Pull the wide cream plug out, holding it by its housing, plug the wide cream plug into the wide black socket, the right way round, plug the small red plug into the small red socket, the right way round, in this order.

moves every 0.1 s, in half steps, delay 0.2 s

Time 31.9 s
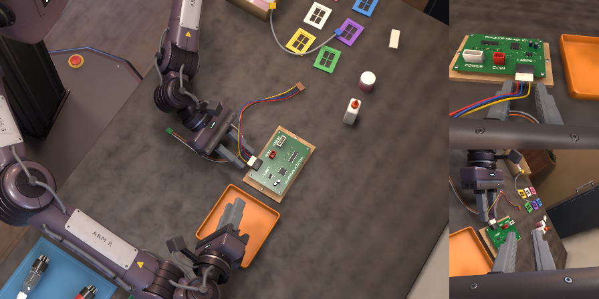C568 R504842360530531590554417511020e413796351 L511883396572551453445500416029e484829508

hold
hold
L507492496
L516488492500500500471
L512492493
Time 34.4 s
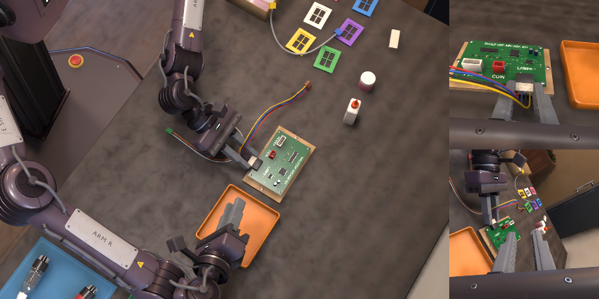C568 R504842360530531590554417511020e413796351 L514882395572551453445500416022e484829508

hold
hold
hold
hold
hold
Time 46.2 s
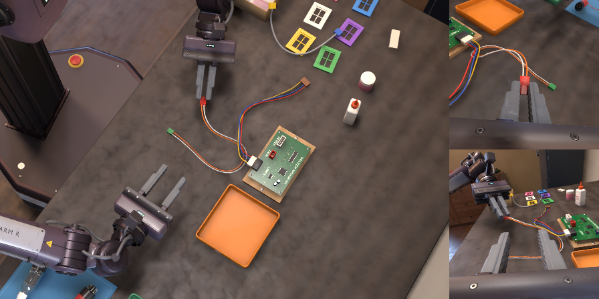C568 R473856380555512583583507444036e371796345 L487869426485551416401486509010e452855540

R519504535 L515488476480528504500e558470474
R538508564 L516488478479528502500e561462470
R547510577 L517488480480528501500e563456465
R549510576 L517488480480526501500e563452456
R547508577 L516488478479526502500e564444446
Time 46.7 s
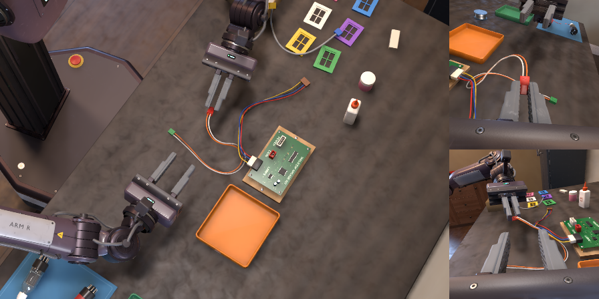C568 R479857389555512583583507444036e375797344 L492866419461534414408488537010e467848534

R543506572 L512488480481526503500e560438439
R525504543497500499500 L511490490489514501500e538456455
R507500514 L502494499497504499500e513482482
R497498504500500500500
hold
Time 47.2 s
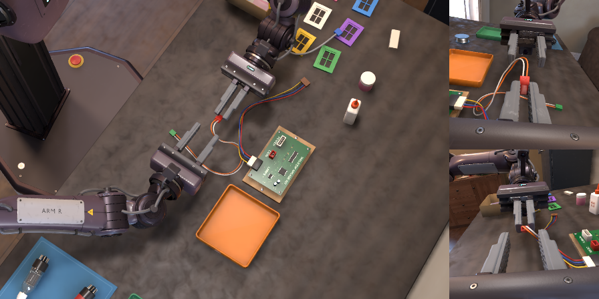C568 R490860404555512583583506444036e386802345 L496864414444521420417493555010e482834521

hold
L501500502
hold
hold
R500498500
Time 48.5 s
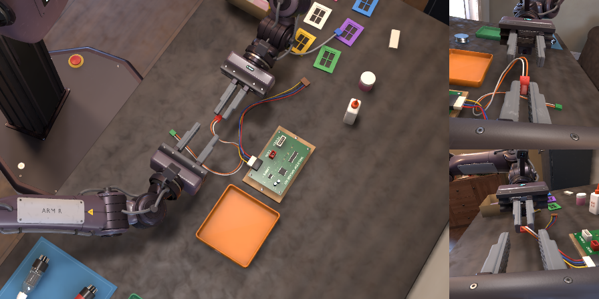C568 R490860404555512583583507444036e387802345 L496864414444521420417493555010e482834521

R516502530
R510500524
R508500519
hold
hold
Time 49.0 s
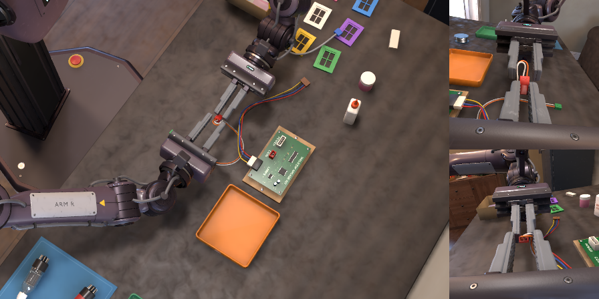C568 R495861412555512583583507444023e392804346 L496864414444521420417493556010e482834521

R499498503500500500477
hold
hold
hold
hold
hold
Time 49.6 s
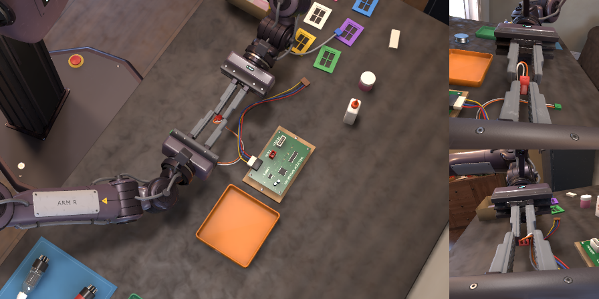C568 R496861413555512583583507444019e393804346 L496864414444521420417493556010e482834521

hold
hold
hold
L496498502500500500517
hold
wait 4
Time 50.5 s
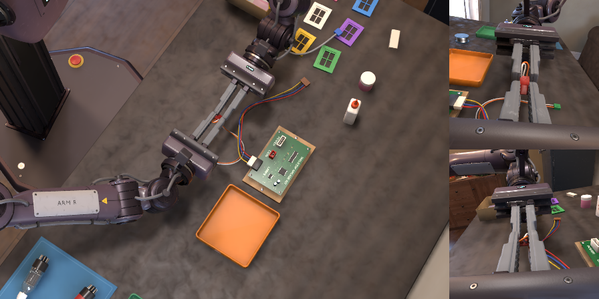C568 R495861413555512583583507445012e393804346 L496864414445521420417493555012e482834521

hold
hold
L518490529e515480515
L532484553e524466533
L525488543e518474522
Le508490503
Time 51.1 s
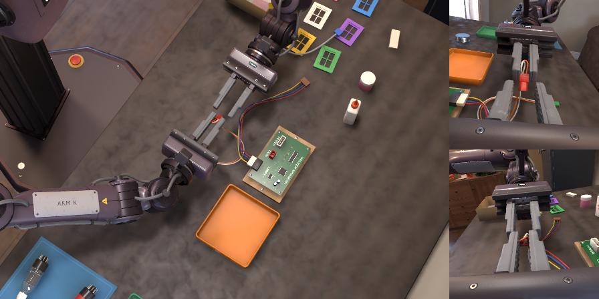C568 R495861413555512583583507444012e393804346 L499862418445522420417494555027e483833523

hold
hold
hold
hold
R510498497497512506500 L531496533501488497500e502492538
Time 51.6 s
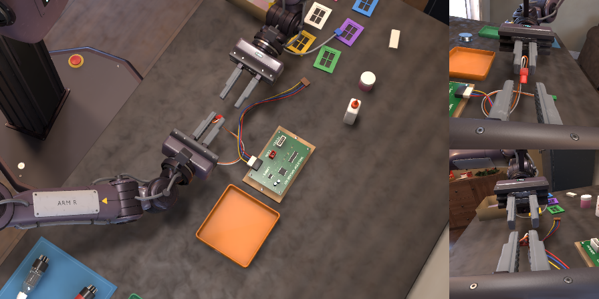C568 R495861413555512583583507444012e393805346 L501862421445521420417493555027e485830527

R521498493494524514500 L560492559502476495500e497488576
R525498496494530519500 L568494561502468495500e488498576
R525498496494530519500 L564500543502466495500
R523500492494530519500 L559506526503466494500
R524498490494530519500e506488499 L557508513503466494500
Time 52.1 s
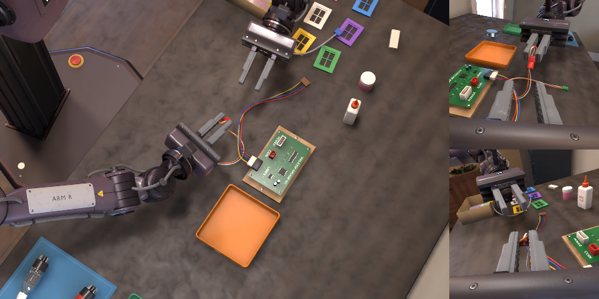C568 R500861412567521572571513430012e391803346 L513861431461524411408496539027e483829540

R523498488494530519500e508484498 L553510506503466494500
R520498492494530519500 L549510503503470494500
R521498493494530519500 L529506503501480497500
R522498491494530519500
R520498492494528519500
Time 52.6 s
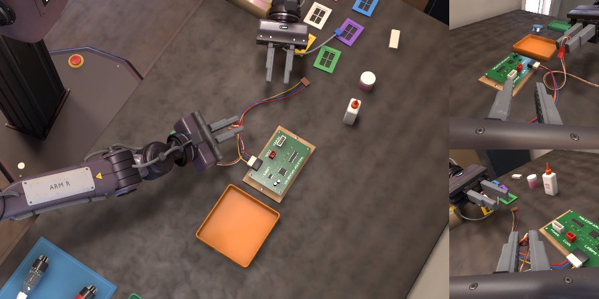C568 R507861409579538549545520413012e391800345 L528864434490529405401500510027e477834548

R519498490493528517500
R519498490493530517500 L498498501
R519498490496530518500
R518498491496530518500
R518498491494530519500
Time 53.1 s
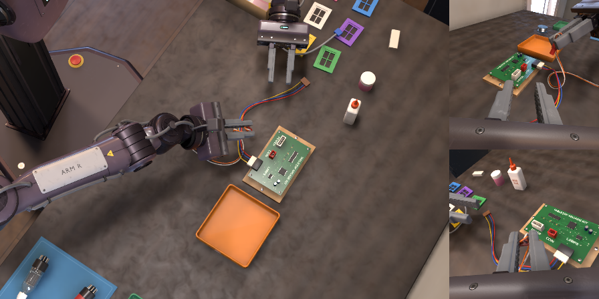C568 R513861406581554524515520403012e397798346 L529864434492528405400500509027e476835549

R518498491494530519500
R518496491494530519500
R518496491494530519500
R516496492494530519500e574486538
R513498491494530519500
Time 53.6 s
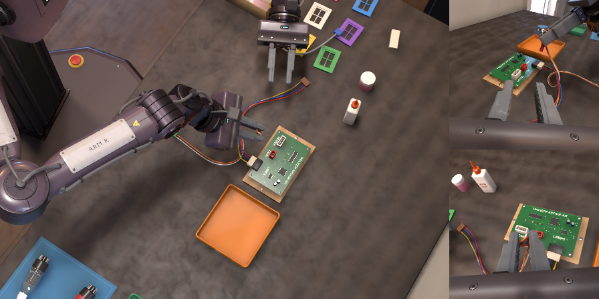C568 R519861403573568499484516403012e411796350 L529864434492528405400500509027e476835549

R515496490494530519500
R513502491494530519500
R513506491494528519500
R513520491495524516500
R511536492497518511500
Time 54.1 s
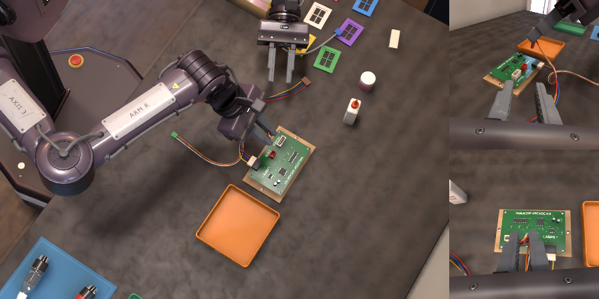C568 R523861400556579477455506411012e430793362 L529864434492528404400500509027e476835549

R507548492498510505500
R503546494
R500528496
hold
hold
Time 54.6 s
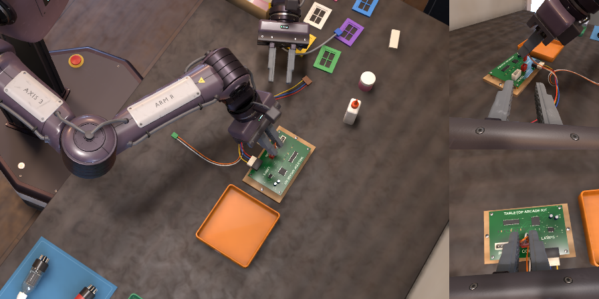C568 R526871398547582469445500416012e439797371 L529864434492528404400500509027e476835549

hold
hold
hold
R497500499 L496498497
hold
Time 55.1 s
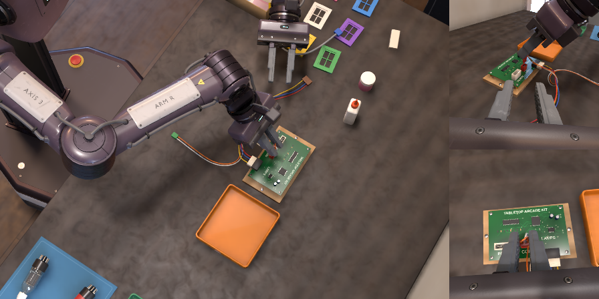C568 R526872398548582469445500416012e438797371 L529864434492528404400500509027e476835549

R495498498
L497496499
R497498499
L497498499
R498502501501500502500
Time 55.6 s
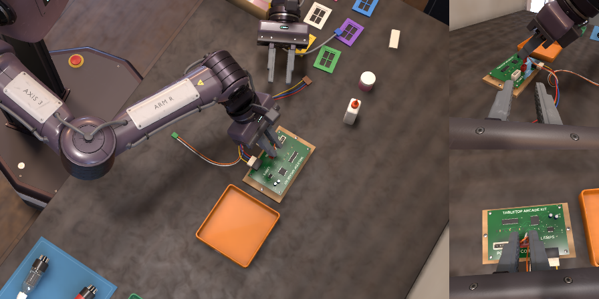C568 R526872398548582469445500416012e438797371 L528864434492528404400500509027e476835549

R500508500502500504500
R500512500
R498510501
R497506499
R497506499
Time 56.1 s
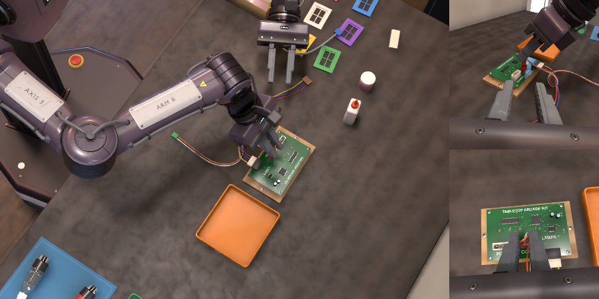C568 R527874398546583470445500416012e439798372 L528864434492528404400500509027e476835548

R497506499501500502500
R498506501
hold
hold
R498506501
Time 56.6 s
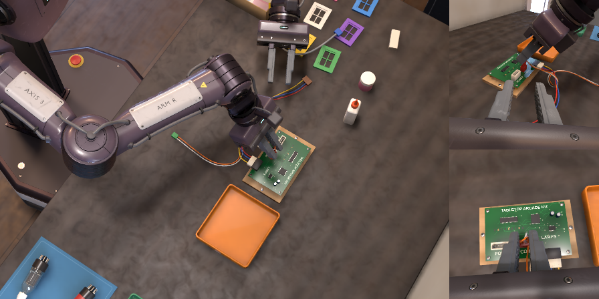C568 R526875398546584470445500416012e439799372 L528864434492528404400500509027e476835548

R498508501
R498512501
R498512501
R498504501
R498498501500498500510
R498496501500500500507
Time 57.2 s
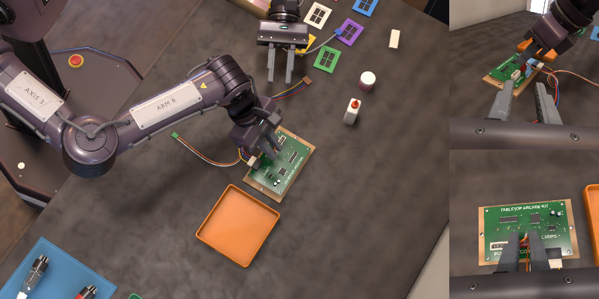C568 R526876398546583470445500416012e439799372 L528864434492528404400500509027e476835548

hold
hold
hold
hold
hold
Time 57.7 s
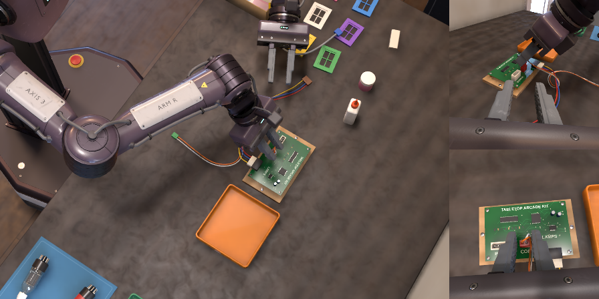C568 R527876398546584469445499416019e439799372 L528864434492528404400500509027e476835548

hold
hold
hold
R496498497
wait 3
R499484498
R499474498500500500490
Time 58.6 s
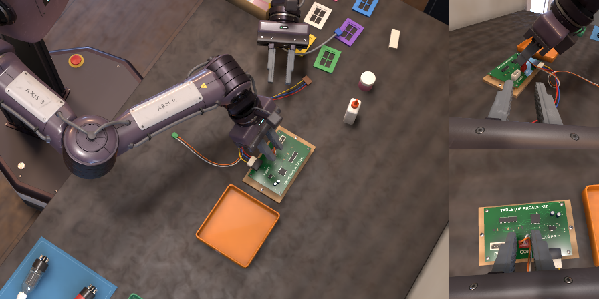C568 R526876398546584470445499416019e439799372 L528864434492528404400500509027e476835548

R499480498
hold
hold
hold
R496498502500498500497
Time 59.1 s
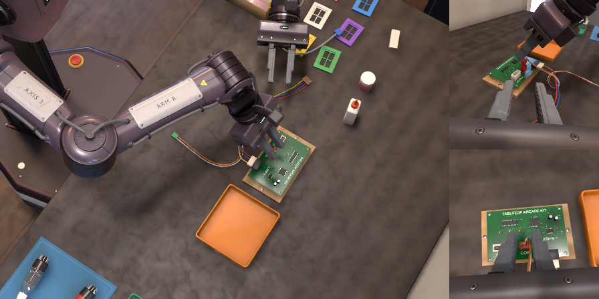C568 R527872397546584469445499416019e439797372 L528864434492528404400500509027e476835548

hold
R497498499500500500505
hold
hold
hold
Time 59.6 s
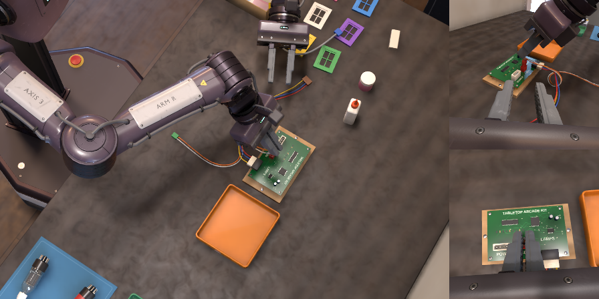C568 R527872398546584470446499416003e439797372 L528864434492528404400500509027e476835548

hold
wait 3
R498500501
hold
hold
hold
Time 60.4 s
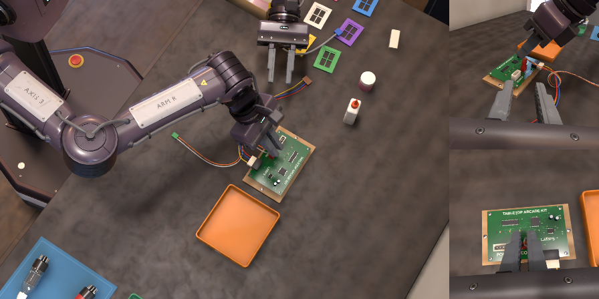C568 R527872398546584470446499416007e439797372 L528864434492528404400500509027e476835548

R498506501
R496512502
R496514500
R497514499
R497520499503500501497
R497524499501500502500
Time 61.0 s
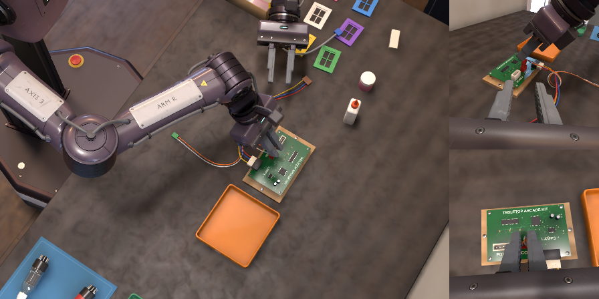C568 R527873398546583469446499416007e439798372 L528864434492528404400500509027e476835548

R496528500
R496528500
R496528502503500501505
hold
hold
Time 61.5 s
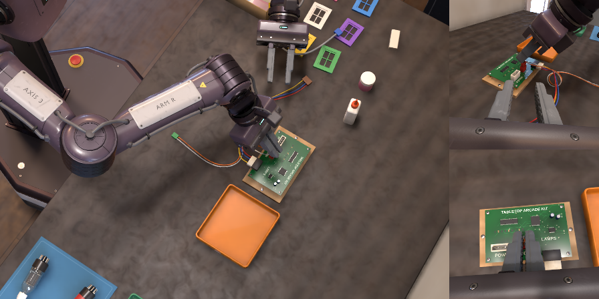C568 R527875398547583469445499416003e439799372 L528864434492528404400500509027e476835548

R496528500503498505500
R496528500
hold
hold
R496512500
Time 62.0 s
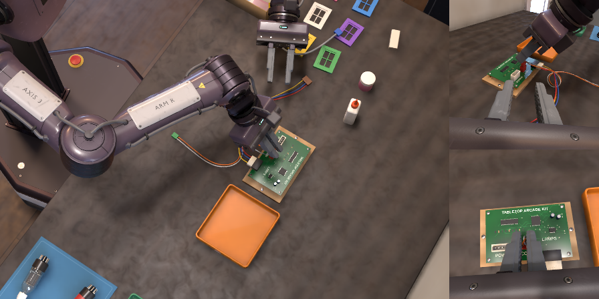C568 R527875398547583469445500416006e439799372 L528864434492528404400500509027e476835548

R496498500502500504513
R496494502
hold
hold
R497496499
hold
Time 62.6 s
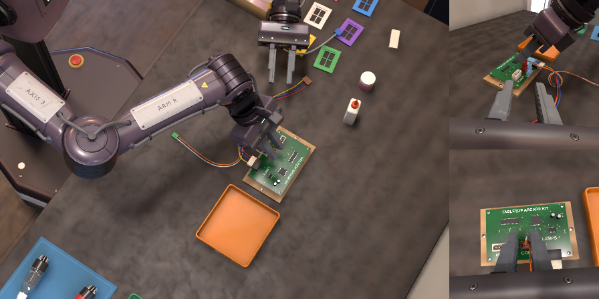C568 R527874398546584470445500416019e439799372 L529864434492528404400500509027e476835548

hold
hold
hold
R496508500
R494516501500500500481
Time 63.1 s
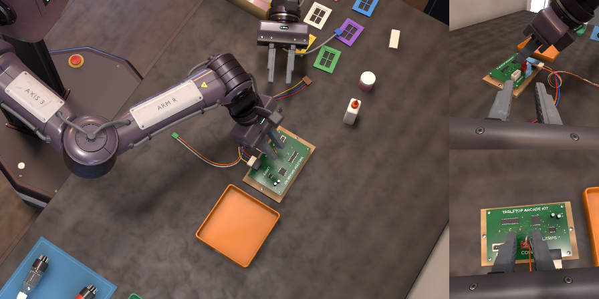C568 R527874398546584470445500416019e439799372 L528864434492528404400500509027e476835548

R496512500
hold
hold
hold
hold
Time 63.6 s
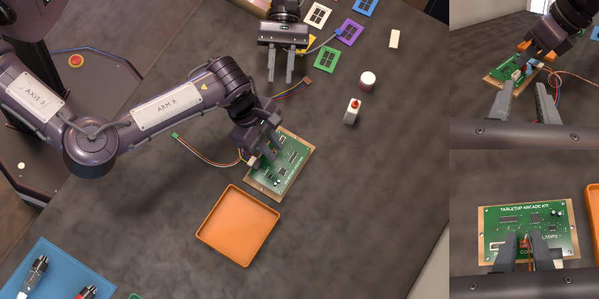C568 R527876398546584470445500416015e439800372 L528864434492528404400500509027e476835548

hold
hold
hold
R498494501
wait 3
R498496501
R498498501500500500515
R498500501
hold
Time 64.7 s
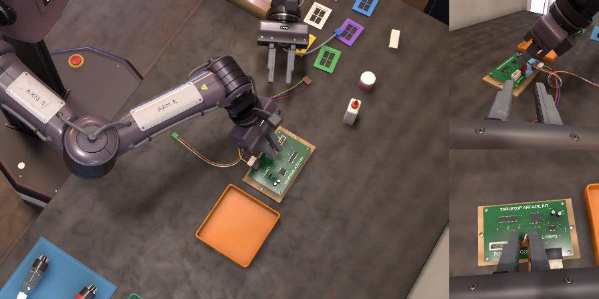C568 R527876398545584470445499416012e439800372 L528864434492528404400500509027e476835549

hold
hold
hold
hold
hold
hold
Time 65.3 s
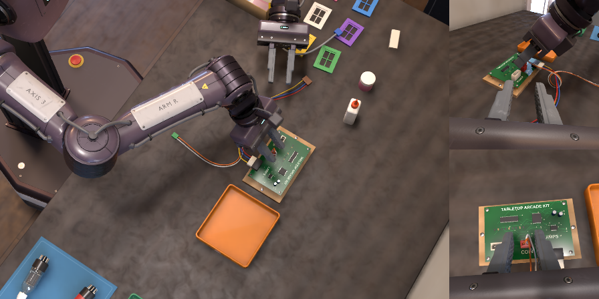C568 R527877398545584470445499416027e439800372 L528864434492528404400500509027e476835548

hold
R495498498
hold
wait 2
R491484505
R479464511
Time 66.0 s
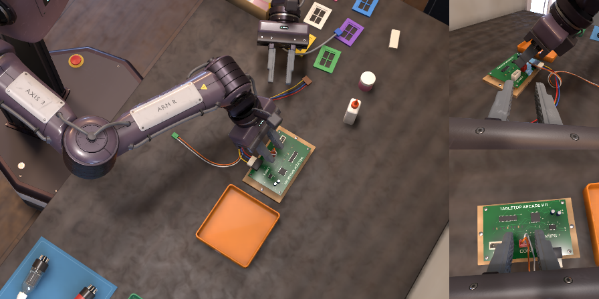C568 R526877398545584470445499416027e439800372 L528864434492528404400500509027e476835548

R466440520e499468489
R456422528e503442494
R451414531500500500500e504418500
R454418529e503414505
R470450516e501446506
